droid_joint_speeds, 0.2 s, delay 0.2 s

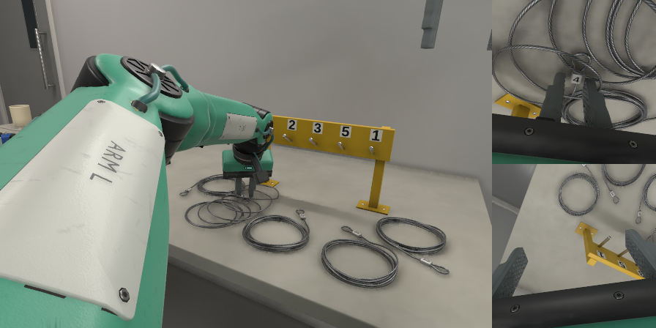R joints 138 22 -125 61 -46 102 -151, 656 -223 364, 0 0 -100, 0 100 0, 110. L joints 101 4 -123 41 -72 56 -146, 881 93 18, 42 -1 -91, 2 100 0, 20. Torso joints 452. Camera 171 196 333, 94 -14 -32, -14 -99 2

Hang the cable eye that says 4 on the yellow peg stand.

[0.00, 0.00, 0.00, 0.00, 0.00, 0.00, 0.00, 0.00, 0.03, 0.02, 0.00, 0.05, -0.01, 0.01, 0.03, 0.82, -0.001]
